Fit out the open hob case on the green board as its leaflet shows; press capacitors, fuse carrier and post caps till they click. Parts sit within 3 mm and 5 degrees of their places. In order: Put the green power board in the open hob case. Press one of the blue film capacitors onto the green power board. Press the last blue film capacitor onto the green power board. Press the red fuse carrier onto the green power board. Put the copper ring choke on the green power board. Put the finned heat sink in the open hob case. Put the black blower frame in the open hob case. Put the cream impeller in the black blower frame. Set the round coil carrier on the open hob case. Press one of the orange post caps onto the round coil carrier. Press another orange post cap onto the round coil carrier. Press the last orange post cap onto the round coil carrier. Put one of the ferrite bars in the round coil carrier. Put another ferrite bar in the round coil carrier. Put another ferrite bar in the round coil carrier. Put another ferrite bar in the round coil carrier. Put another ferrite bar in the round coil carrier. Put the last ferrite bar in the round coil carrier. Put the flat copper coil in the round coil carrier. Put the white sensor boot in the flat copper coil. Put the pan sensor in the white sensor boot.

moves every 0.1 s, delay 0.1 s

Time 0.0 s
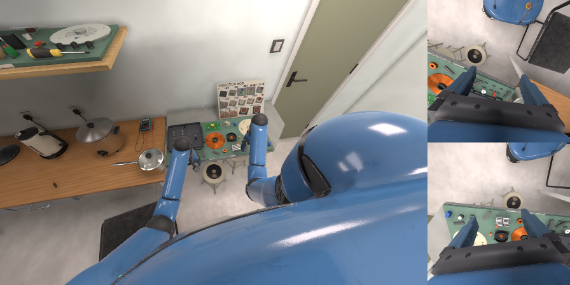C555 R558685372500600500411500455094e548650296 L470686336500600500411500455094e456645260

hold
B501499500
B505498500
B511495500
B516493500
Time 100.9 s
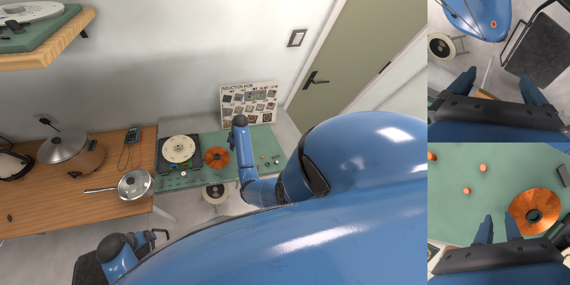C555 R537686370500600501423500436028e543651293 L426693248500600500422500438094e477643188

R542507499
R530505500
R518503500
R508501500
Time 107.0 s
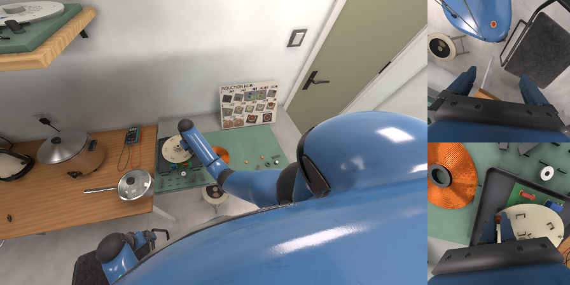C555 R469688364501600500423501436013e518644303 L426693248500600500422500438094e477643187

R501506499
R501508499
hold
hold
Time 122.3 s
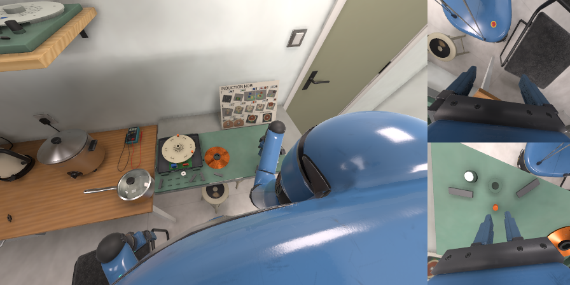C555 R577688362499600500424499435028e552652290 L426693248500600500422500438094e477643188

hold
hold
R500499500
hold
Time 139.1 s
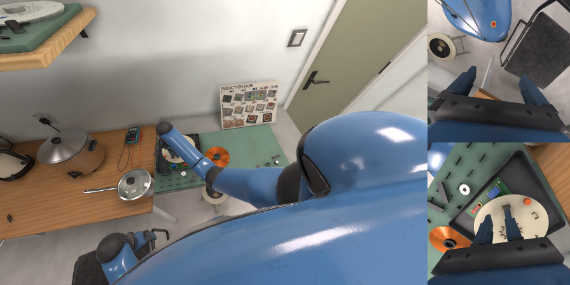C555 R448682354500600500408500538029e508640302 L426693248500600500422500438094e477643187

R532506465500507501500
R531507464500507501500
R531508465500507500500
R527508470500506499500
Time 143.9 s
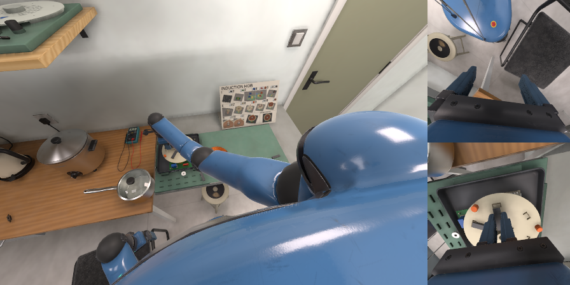C555 R434684370500600500482500598014e493622316 L426693248500600500422500438094e477643187

hold
hold
R500503500
R500506500
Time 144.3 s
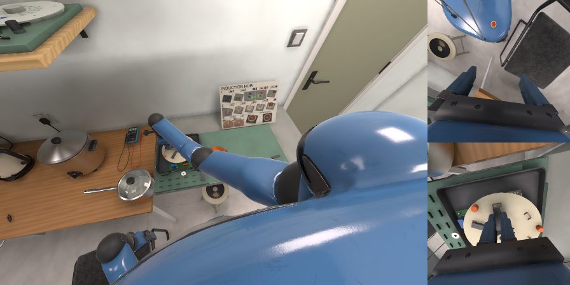C555 R434684370500600500482500598014e493622316 L426693248500600500422500438094e477643187

R500506500
R500505499
R500505499
R500504500
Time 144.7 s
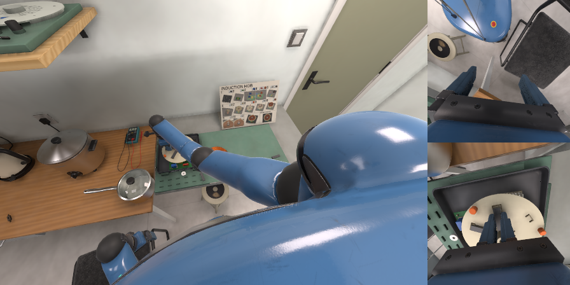C555 R434687370500600500482500598014e493622316 L426693248500600500422500438094e477643188

hold
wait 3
R500502501
R500502502
hold
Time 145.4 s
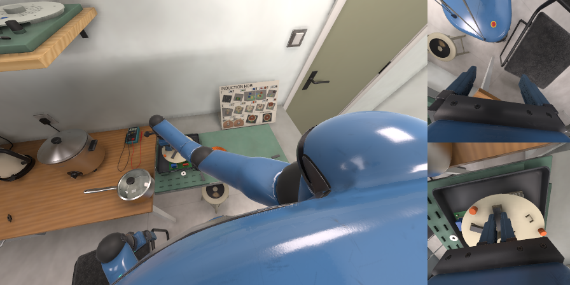C555 R434687370500600500482500598014e493621317 L426693248500600500422500438094e477643188

R499501502
hold
hold
hold
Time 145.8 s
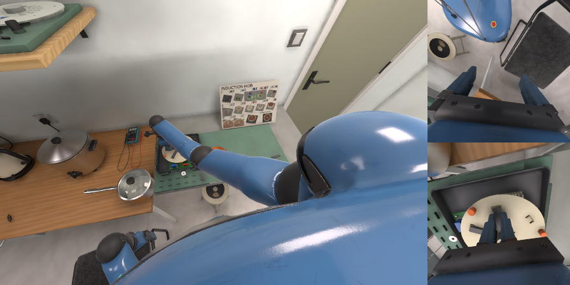C555 R434688370501600500482501598014e493620317 L426693248500600500422500438094e477643188

R500500501
R500500500
hold
R500500500
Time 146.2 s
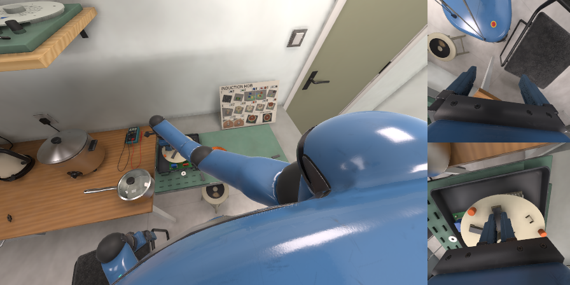C555 R434688370500600500482500598014e493621317 L426693248500600500422500438094e477643188

hold
hold
hold
R500501499500500500515
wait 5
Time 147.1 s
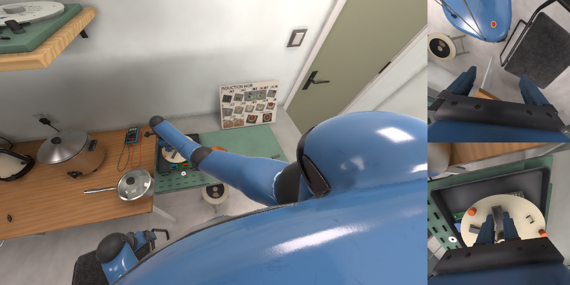C555 R434688370500600500482500598028e493621317 L426693248500600500422500438094e477643187

hold
hold
R501493500
R502487499500499500500
R508480494501492500500
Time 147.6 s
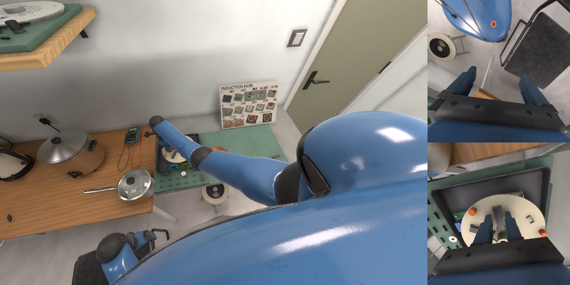C555 R434687370500600500482500598029e493621316 L426693248500600500422500438094e477643187

R517476487501483501500
R527484479501473501500
R534495474502467500500
R537503472502464499500
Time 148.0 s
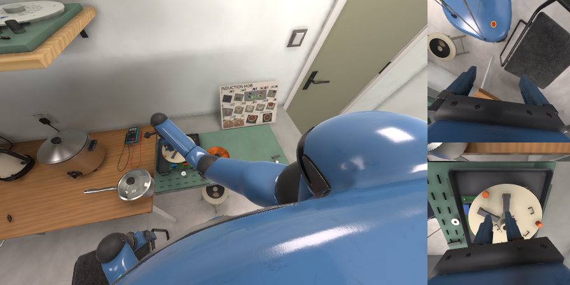C555 R441679365499600502459498591029e501631310 L426693248500600500422500438094e477643187

R537505472502464499500
R537506472503464499500
R536506472503464498500
R536506471503463498500
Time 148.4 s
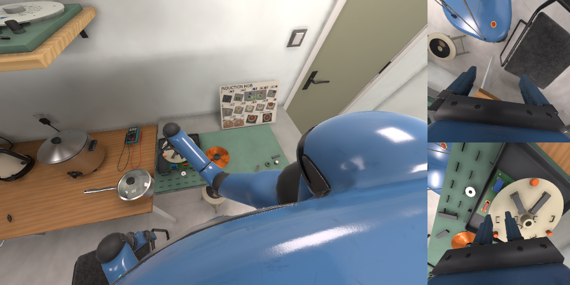C555 R459680351497600506414495551029e518647294 L426693248500600500422500438094e477643188

R537506471503463498500
R537507472503464498500
R536507473503465497500
R532508475503468497500
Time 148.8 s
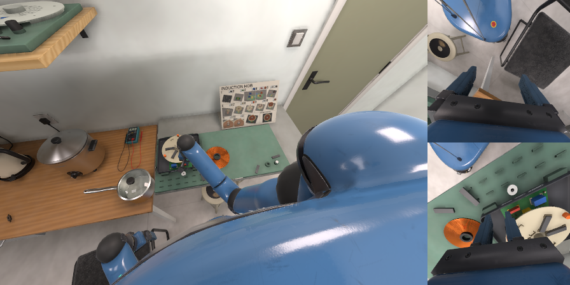C555 R473683340496600509400495504029e530652284 L426693248500600500422500438094e477643188

R527510479502473497500
R519511486501481498500
R510510492501490499500
R504506497501496499500
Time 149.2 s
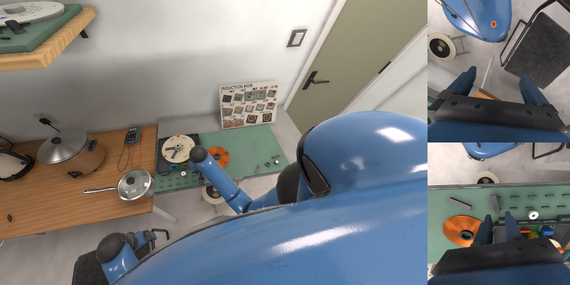C555 R485687331495599511407499464029e542654273 L426693248500600500422500438094e477643188

R501502499
hold
hold
R500502500499500500500
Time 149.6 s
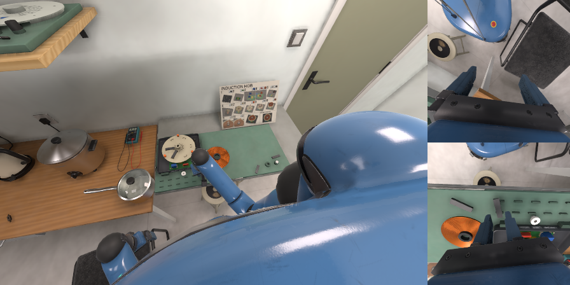C555 R486688330496599512408500461029e544654271 L426693248500600500422500438094e477643188

R500505500497500499500
R500509499495500498500
R500514498494500498500
R501517498494500498500
